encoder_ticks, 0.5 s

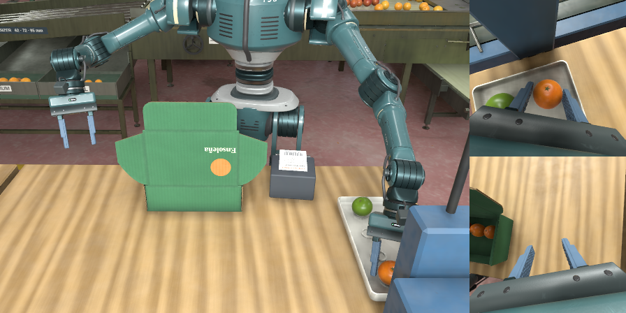R joints 30 59 -23 98 -110 78 -12, 511 -359 162, 38 24 -90, 53 -85 0, 55. L joints 59 31 -52 31 -116 50 -25, 672 419 28, 46 -1 -89, -28 -95 -13, 56. Torso joints 486. Base. Camera 1408 244 692, -85 -19 -49, -22 98 1
2393,2717,1784,3167,798,2934,1912,55,2714,2405,1457,2404,726,2621,1758,56,486,0,0,2048

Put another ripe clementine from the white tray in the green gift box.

2393,2717,1784,3168,798,2934,1912,55,2713,2406,1456,2406,724,2621,1761,48,486,0,0,2048
